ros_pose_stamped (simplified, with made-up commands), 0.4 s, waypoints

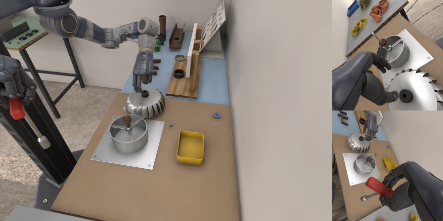R 328 -136 386, 0 0 -100, 49 87 0, 16, tips 15 29 124, 24 60 125, 6 60 126, -10 43 56, -22 41 51. L 357 290 157, 0 0 -100, -27 96 0, 52, tips 15 -13 124, 24 -80 126, 6 -80 126, -10 -40 61, -22 -39 57. Base. Camera 768 -279 665, -33 65 -69, 89 45 0
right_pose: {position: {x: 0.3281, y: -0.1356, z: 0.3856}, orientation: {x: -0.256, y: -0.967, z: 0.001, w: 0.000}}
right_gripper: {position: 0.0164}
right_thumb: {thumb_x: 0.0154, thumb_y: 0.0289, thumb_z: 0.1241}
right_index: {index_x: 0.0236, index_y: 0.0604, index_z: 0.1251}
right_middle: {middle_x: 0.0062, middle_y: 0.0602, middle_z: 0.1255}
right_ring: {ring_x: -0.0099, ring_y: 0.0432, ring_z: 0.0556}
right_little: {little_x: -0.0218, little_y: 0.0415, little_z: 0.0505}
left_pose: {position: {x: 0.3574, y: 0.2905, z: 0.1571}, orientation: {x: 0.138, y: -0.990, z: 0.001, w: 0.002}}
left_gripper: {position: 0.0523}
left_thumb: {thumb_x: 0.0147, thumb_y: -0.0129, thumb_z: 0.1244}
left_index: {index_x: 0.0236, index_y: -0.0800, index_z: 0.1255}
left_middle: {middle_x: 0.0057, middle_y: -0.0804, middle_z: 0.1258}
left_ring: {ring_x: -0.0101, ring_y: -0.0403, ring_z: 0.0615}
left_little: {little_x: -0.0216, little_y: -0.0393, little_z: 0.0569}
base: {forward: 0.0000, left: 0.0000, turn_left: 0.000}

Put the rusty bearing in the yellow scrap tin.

right_pose: {position: {x: 0.3283, y: -0.1360, z: 0.3859}, orientation: {x: -0.256, y: -0.967, z: 0.000, w: 0.001}}
right_gripper: {position: 0.0014}
right_thumb: {thumb_x: 0.0176, thumb_y: 0.0532, thumb_z: 0.1160}
right_index: {index_x: 0.0216, index_y: 0.0478, index_z: 0.1203}
right_middle: {middle_x: 0.0055, middle_y: 0.0477, middle_z: 0.1197}
right_ring: {ring_x: -0.0100, ring_y: 0.0435, ring_z: 0.0555}
right_little: {little_x: -0.0214, little_y: 0.0415, little_z: 0.0505}
left_pose: {position: {x: 0.3774, y: 0.2052, z: 0.2107}, orientation: {x: 0.221, y: -0.975, z: 0.003, w: 0.001}}
left_gripper: {position: 0.0520}
left_thumb: {thumb_x: 0.0147, thumb_y: -0.0136, thumb_z: 0.1243}
left_index: {index_x: 0.0236, index_y: -0.0803, index_z: 0.1255}
left_middle: {middle_x: 0.0067, middle_y: -0.0802, middle_z: 0.1258}
left_ring: {ring_x: -0.0101, ring_y: -0.0403, ring_z: 0.0647}
left_little: {little_x: -0.0216, little_y: -0.0393, little_z: 0.0589}
